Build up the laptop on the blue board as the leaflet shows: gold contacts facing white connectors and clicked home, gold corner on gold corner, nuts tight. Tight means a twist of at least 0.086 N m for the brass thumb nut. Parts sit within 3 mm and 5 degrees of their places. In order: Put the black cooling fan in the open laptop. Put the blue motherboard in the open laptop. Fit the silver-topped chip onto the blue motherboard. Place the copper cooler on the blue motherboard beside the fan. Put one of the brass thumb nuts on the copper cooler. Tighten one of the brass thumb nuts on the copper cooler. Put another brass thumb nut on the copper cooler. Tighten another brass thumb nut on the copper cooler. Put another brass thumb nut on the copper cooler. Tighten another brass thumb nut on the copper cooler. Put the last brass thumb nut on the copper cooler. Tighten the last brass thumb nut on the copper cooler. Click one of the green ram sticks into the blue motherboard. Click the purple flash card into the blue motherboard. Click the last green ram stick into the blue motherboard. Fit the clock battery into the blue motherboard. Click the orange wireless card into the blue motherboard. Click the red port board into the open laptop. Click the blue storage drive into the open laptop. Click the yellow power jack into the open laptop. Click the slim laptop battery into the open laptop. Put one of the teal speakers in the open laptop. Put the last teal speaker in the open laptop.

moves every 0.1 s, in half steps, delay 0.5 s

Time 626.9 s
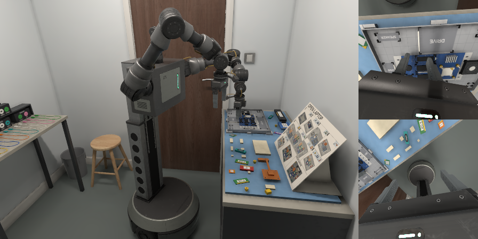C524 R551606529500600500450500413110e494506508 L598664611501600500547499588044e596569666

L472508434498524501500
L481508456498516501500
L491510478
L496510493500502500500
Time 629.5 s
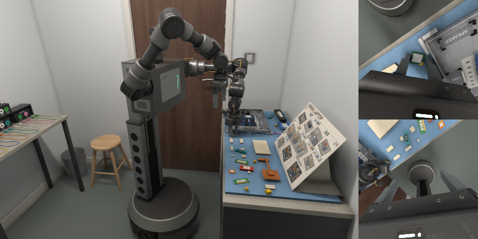C524 R551606529500600500450500413110e494506508 L582677574500600500581500559041e598579624

L500504500500500500490
hold
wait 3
L500504500500500500496
hold
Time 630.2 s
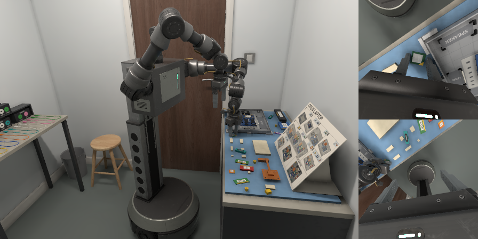C524 R551606529500600500450500413110e494506508 L582677574500600500581500558038e598579624

hold
L500498500
L498492501
L500478500
L500462500e498464501
L504446507500492500500e498454510
L511440517500482500500
L521452536500464500500
L533470550500446500500
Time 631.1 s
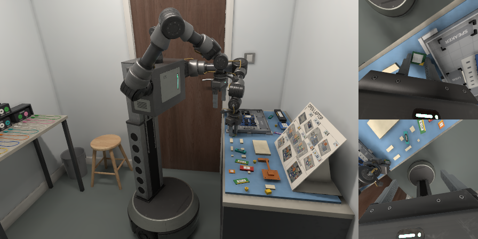C524 R551606529500600500450500413110e494506508 L582677574500600500581500558034e598578624

L541488564500432500500
L546498570500426500500
L547502572500424500500
L546502570502422499500
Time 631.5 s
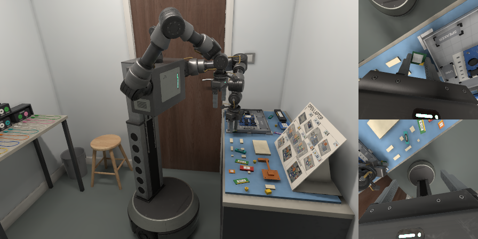C524 R551606529500600500450500413110e494506508 L583666576500600500576500565034e598569630

L547502572502422499500
L547502572500422500500e491502573
L547502572500422500500
L548500570500422500500
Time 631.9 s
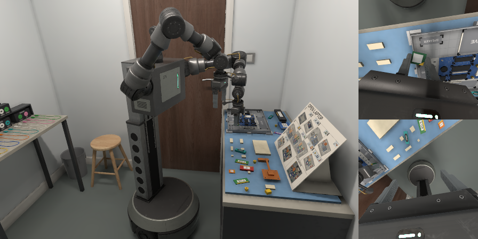C524 R551606529500600500450500413110e494506508 L590663587500600500545500589034e599570641

L546500570502424499500
L547502572502422499500
L547502572500422500500
L547502572500422500500e482500552
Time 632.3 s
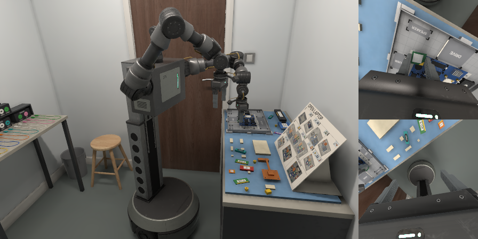C524 R551606529500600500450500413110e494506508 L601664603500600500486500599034e598571660

L545500569500426500500e484490542
L543500563502430499500e486492534
L538502555502440499500e489498526
L528506544500452500500e491504521
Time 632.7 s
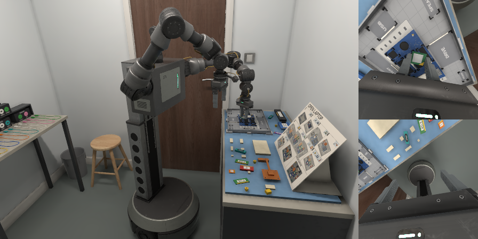C524 R551606529500600500450500413110e494506508 L610664617500600501437499578034e595573672

L520512530500468500500
L511516517499482498500
L504518507
L501512502502498499500
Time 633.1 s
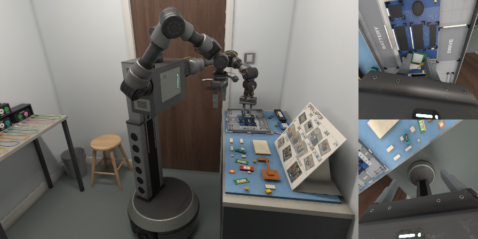C524 R551606529500600500450500413110e494506508 L619664630500600500407500537034e592573679

hold
L499502498500500500500
hold
hold
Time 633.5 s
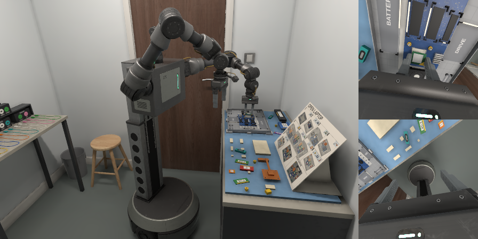C524 R551606529500600500450500413110e494506508 L623667636500600500402500518034e591574681

hold
L499506498500498500500
L499514498
L499516498500498500500
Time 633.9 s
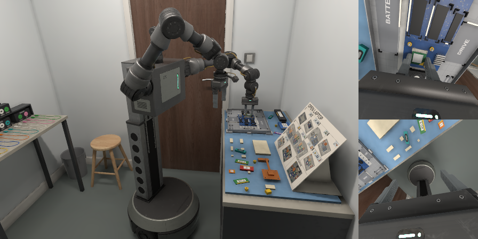C524 R551606529500600500450500413110e494506508 L623668636500600501402500517034e591575681

L500514500
L500508500
L500504500
hold
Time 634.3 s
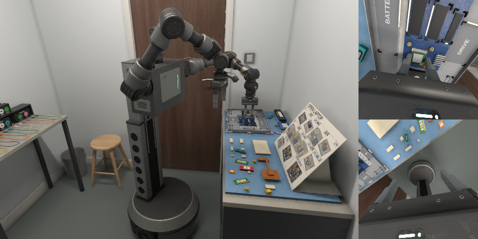C524 R551606529500600500450500413110e494506508 L623669636500600500401500517034e592575681

hold
hold
hold
hold
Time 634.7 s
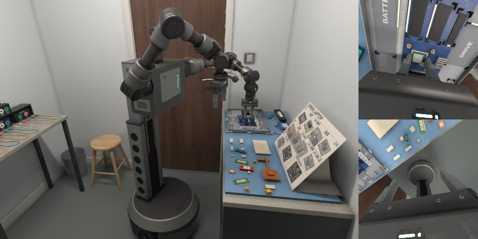C524 R551606529500600500450500413110e494506508 L623672636500600500401500516034e592576680

L500502500500500500510
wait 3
L499496498
L498492501
L497482499
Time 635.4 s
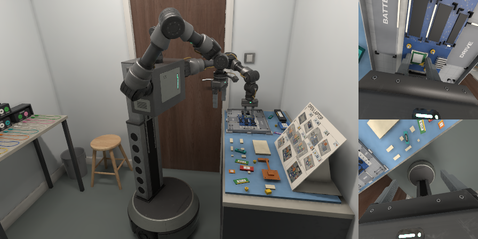C524 R551606529500600500450500413110e494506508 L623672636500600500401500516044e592577680

L497470499
L487462489500496500500
L468464474500488500500
L442474454501478502500
L423486437501472502500e510488476
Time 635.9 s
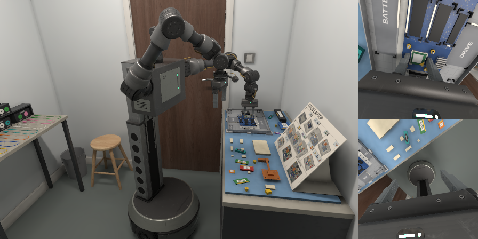C524 R551606529500600500450500413110e494506508 L623671636500600500401500516044e592576681

L414494428500468500500e515478456
L415498430500468500500e517478450
L425500440500472500500
L442500454498480501500
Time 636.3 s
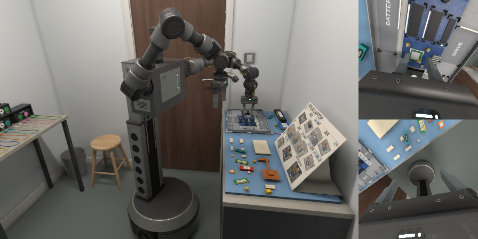C524 R551606529500600500450500413110e494506508 L619664632500600500401500511044e591573681

L461500469499486503500
L479500482499492503500
L491500491500496500500
hold
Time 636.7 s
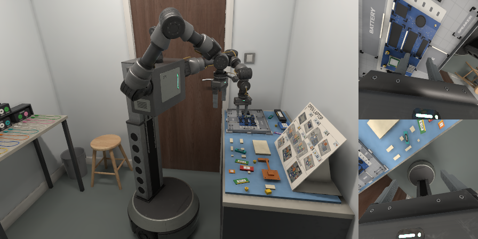C524 R551606529500600500450500413110e494506508 L603663619500600501400500490044e594570672

hold
L500500500
hold
hold
